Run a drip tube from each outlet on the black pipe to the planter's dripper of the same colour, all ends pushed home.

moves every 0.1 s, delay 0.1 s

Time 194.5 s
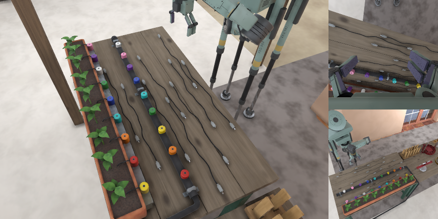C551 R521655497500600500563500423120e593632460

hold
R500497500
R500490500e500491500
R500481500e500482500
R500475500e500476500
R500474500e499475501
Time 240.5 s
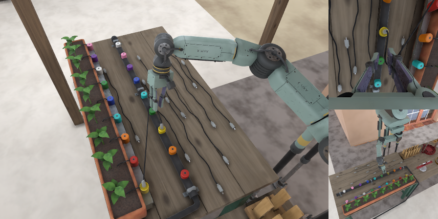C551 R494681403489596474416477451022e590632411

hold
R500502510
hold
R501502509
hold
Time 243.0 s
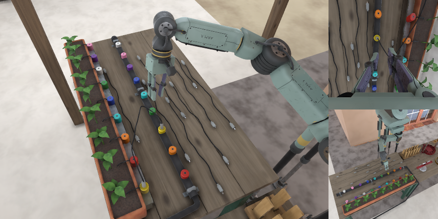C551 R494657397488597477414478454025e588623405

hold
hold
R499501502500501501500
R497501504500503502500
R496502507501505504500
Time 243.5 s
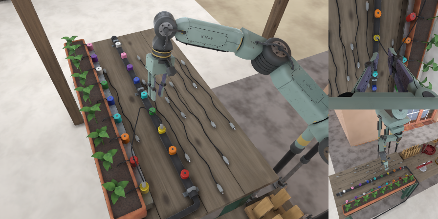C551 R493658398487597477414478455025e588623405

R495502509501506505500
R494501512501508506500
R493501514501510508500e513503512
R493500516501511510500e517505515
R492499517501512511500
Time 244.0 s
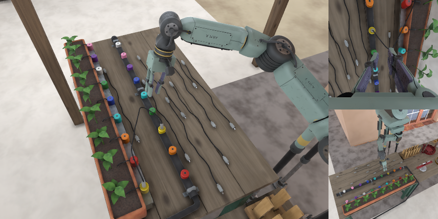C551 R491658402476595481411471465025e593623409

R491496519500513513500
R492493519500514515500
R493490520499514517500e529505517
R494485519498514519500e531507517
R495480517496514521500
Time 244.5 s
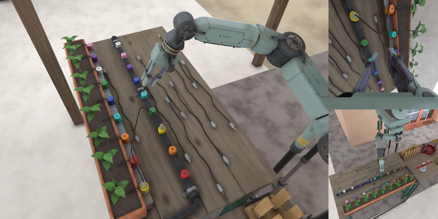C551 R486655413448585491416447488025e604625417

R497476512495512522500
R497474505494509523500
R495475495494504523500e529505510
R492479482493498522500e523504507
R490484470493494521500e516504505
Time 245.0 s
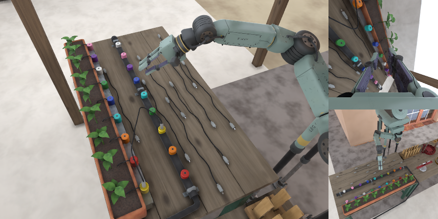C551 R484643415419558494442419506025e621628424

R488488463493491521500e509506504
R488490460493490521500e505506503
R491489460492491521500e502505502
R496488464491493521500e502505502
R500486468490494521500e503507503
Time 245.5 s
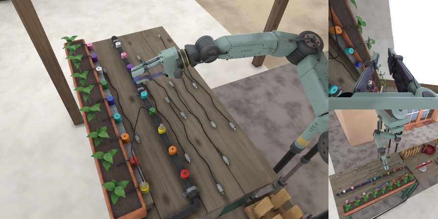C551 R479637396406524476473404511025e626629425

R502484477489496522500e502508503
R502478490487500522500e499509503
R500470505484502524500e495509502
R498460522483502526500e490509501
R500454529483497527500e486510500
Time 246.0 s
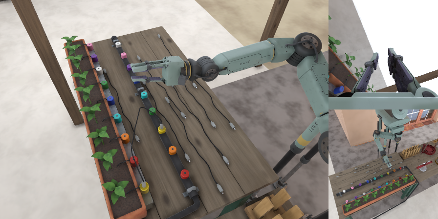C551 R479625391406480474511406533025e626632426

R505453527484491527500e483509499
R511460518488485524500e482508498
R516471507492480520500e482508498
R520482498496475516500
R524493491499471512500
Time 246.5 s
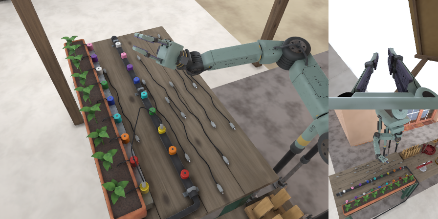C551 R484606400430439464535427558025e618635425

R526505486503468507500e481507496
R527515483507466501500e483508496
R526526482510465495500e483509496
R524533484511468489500e485508497
R522539488512470484500e487506496
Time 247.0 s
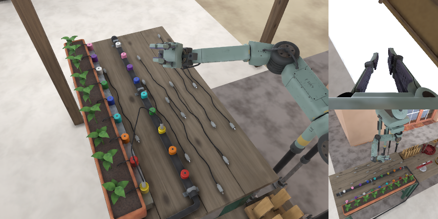C551 R497612393463441428501422563024e610639424

R518541493512473478500e489504496
R512539499510479474500e492501497
R507536503508484472500e497502498
R504533506507489471500e499502500
R501529508505493471500e501502501
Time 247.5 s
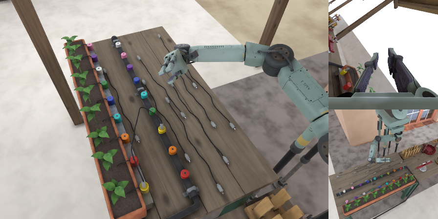C551 R505632391476467409446426541025e606641423

R500526509504496472500e502502502
R499525510503497472500e502501501
R499523510502498474500e501501501
R499521509502500476500e503498501
R499519509501501478500e503498501
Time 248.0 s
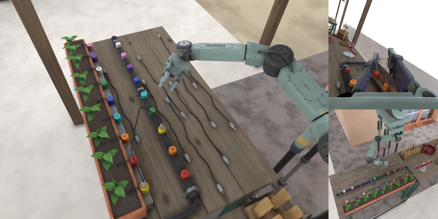C551 R505644396471484406417455533024e606642423

R500518509501501480500e503500501
R500516508501501482500e503501501
R500514507501501485500e502501501
R501512507500501487500e501501501
R501510506500501489500e500501501
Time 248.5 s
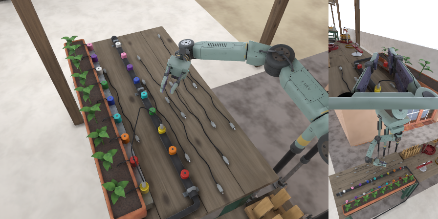C551 R504653400466497406407487534024e608642424

R500508505500501490500e501499500
R500506503500501493500e501499500
R500504502500501495500e502499500
R500503501
hold
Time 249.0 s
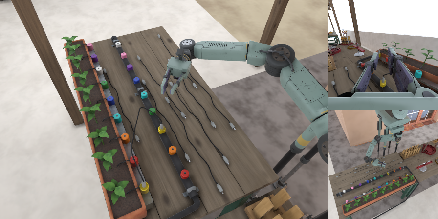C551 R505657402464501407407500536025e608642424

hold
hold
R500504500501500500500
R500511499e497501500
R500522499e494499498
R500531499e491503498
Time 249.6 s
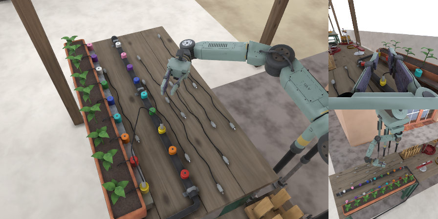C551 R505659402464502407407500536025e608643424

R499538498e490508498
R498541495e488511498
R497538491e489510498
R496535489
R496524489
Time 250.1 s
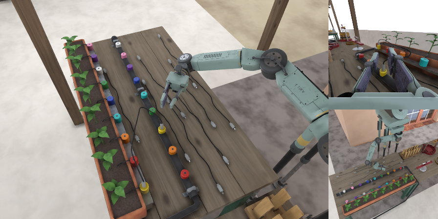C551 R504677400465502406406500535025e603646422

R497514491
R498504495
hold
hold
R500502499
R499505499
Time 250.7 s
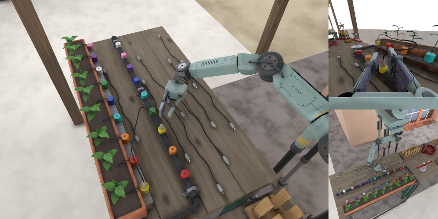C551 R503684397464502407407500536025e602649422

R499510497
R498513495
R497514491500499500500
R495512488
R494509486
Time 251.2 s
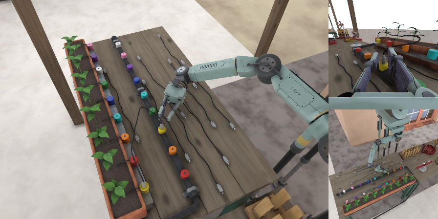C551 R502689394465502406406500535025e601652422

R494506486
R496502489
R497501493
hold
hold
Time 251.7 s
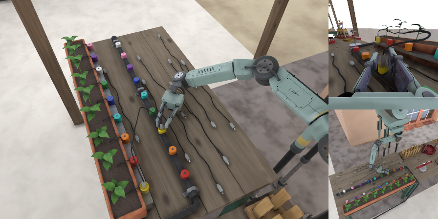C551 R499692389465502406406500535024e599652421

hold
R500499500500500500476
hold
hold
hold
hold
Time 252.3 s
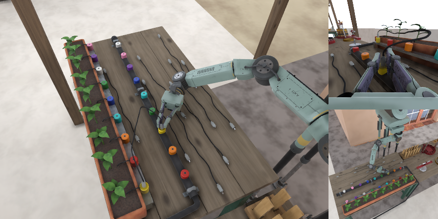C551 R499692388465502406406500535013e599652421

hold
hold
hold
R500501500
R500504499501501500500
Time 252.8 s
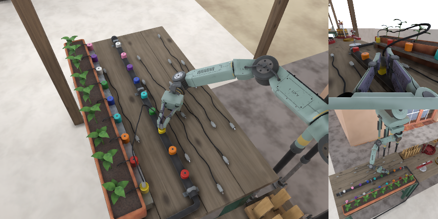C551 R499692388465502406406500535011e599652421

R500508499502501499500
R500512499
R500517499503500498500
R500519498
R500520498504500497500
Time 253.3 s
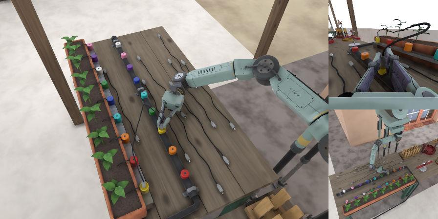C551 R499692388464502407407499536011e599652421

R500521498
hold
hold
R500512500501500498500
R500505500499500498500
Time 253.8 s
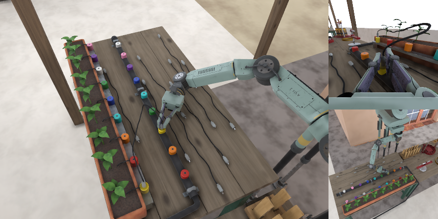C551 R499692388464502407407498536011e599652421

R500501501499500499500
R501498500
hold
hold
R500499500
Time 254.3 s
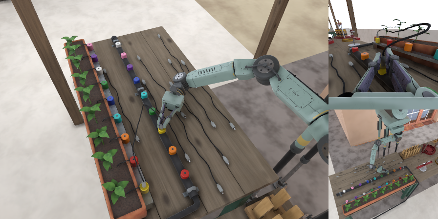C551 R499692388464502407407499536011e600652421

hold
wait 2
R501499500500500500510
hold
hold
R500501500
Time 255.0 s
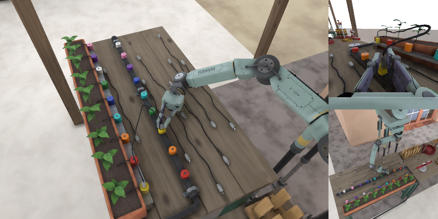C551 R499691388464502407407499536019e600652421

R500501501
R502500506
R507499513
R522494516501500503500
R539488514502500505500
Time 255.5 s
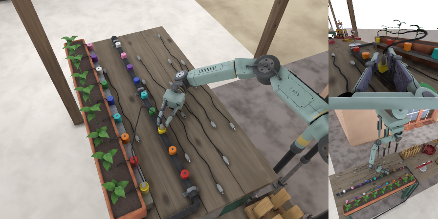C551 R501691391464502407407499536021e600652422

R551484505502500506500
R555485494502500505500
R545490490
R532493492
R516497495
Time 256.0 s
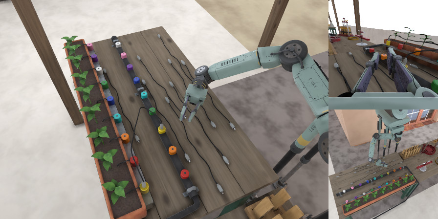C551 R525685391463502407407491537021e622640427

R505499498500499501500
hold
R500500500
hold
R499500500
R497500500501501501500
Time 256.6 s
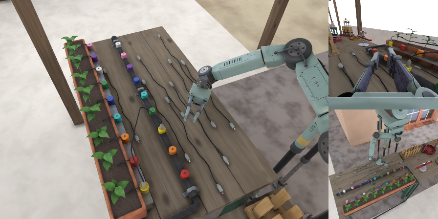C551 R527684391464502407407490536021e626638428

R494500500502503502500
R490499500502504503500
R486499500503506505500
R482499500505507507500
R480499501506509508500
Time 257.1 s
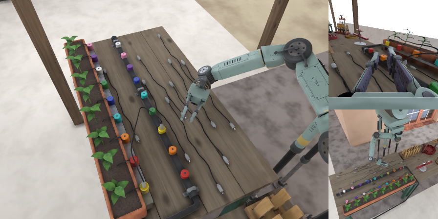C551 R523684391459503409410485541021e625638428

R476498502507510509500
R473497504508512509500
R471496506509513510500
R470496508511515510500
R469495509512516510500
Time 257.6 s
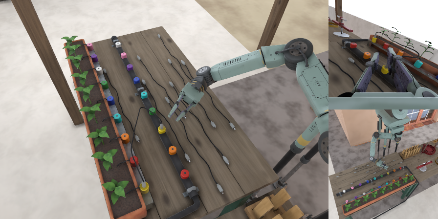C551 R511683392442506419422466553021e626639428

R469494512514517510500
R469494515515517510500
R470494518517518509500
R472494520518519507500
R475494522520519506500e505498500
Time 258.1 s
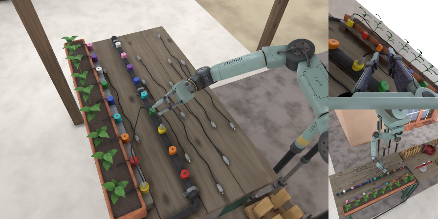C551 R496680397423511438444442560021e628640428

R478494524521519504500e504499500
R483495525522519502500e506501501
R488495527523519500500
R494497528523518497500
R498498528523517494500e503499500
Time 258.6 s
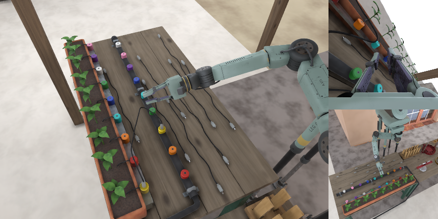C551 R485677410406522476469417546021e630640429

R502500528522516490500e501500500
R504505527520516486500e495499499
R503515523514515480500e486499498
R500526515507514475500e471494494
R500534502500511470500e462493491
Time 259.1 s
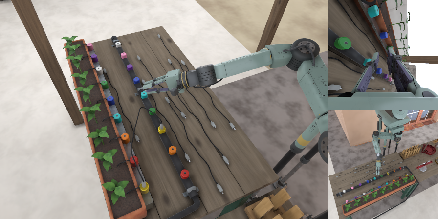C551 R485679424411543513461411524021e628639428

R502534488495507470500e459491488
R506530474492503469500e458492486
R510526463491500469500e458490483
R514518453489496470500e460492482
R518510444487492470500e462491480
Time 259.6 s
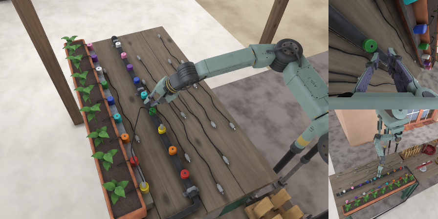C551 R487695417447583516424445534021e609635422

R518502424483486472500e462492478
R501498498501500501500 B500500500
hold
hold
R502499496497499500497
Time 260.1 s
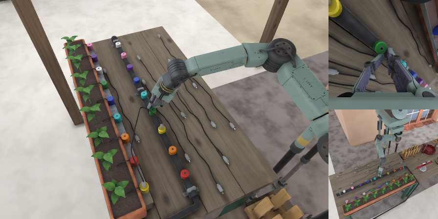C551 R490697416463592514416461536019e602633419

hold
hold
R502497498499498500500
R502493501
R503485506
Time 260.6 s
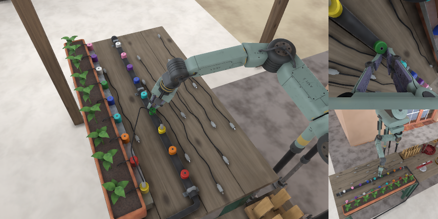C551 R490697416463592513415461537018e602633419

R505476513499499499500
R507477518501494495500
R505488512501493495500
hold
hold
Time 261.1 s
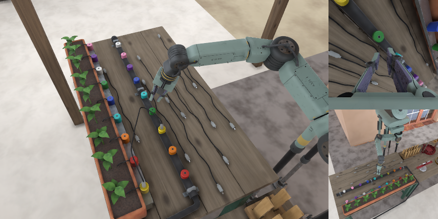C551 R493688421467594510411466531019e603631419

hold
R503496503501495497500
R506492507502489494500
R512494516504476488500
R517500523505465482500
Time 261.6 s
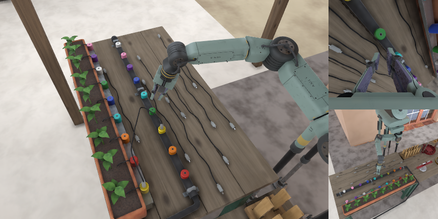C551 R494687422470595509408469523019e602631419

R520510526504460479500
R520517526502459480500
R515521519501471486500
R508519511500485493500
R503511504501494498500
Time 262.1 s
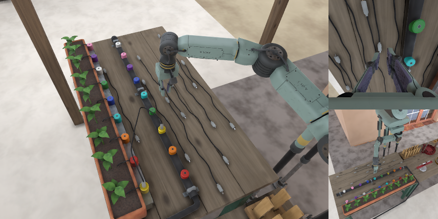C551 R503692434496600504407498463019e594636416

hold
hold
R500500500
R500501500
R501503498
